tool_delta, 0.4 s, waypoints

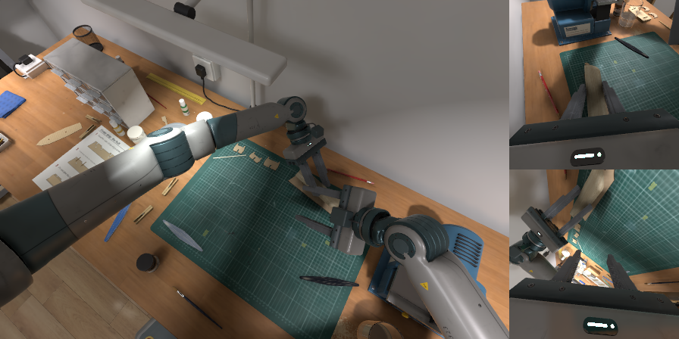R 116 584 204, -51 71 49, -25 42 -87, 64. L 191 699 297, 40 70 -59, -73 -14 -66, 41. Base. Camera 763, -2 89 46, 100 2 0

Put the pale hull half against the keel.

R499498501501501500500 L499497507497501484490 B500500500
